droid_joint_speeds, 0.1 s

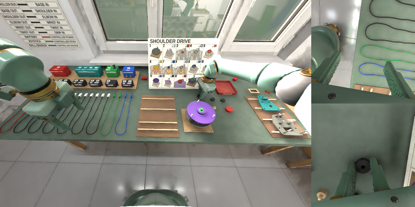R joints 102 29 -110 55 -103 84 -100, 662 -279 18, -1 1 -100, 99 17 0, 25. L joints 111 72 -88 132 -123 115 106, 410 298 172, 0 0 -100, 100 -9 0, 77. Torso joints 189. Base. Head 0 51. Camera 212 0 495, 63 0 -78, 0 -100 0

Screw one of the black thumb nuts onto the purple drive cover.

[0.32, 0.18, -0.05, 0.39, -0.03, 0.22, -0.05, 1.00, 0.00, -0.01, 0.00, -0.01, 0.00, 0.00, 0.00, 0.30, 0.000, 0.000, 0.000, 0.00, 0.00, 0.00]
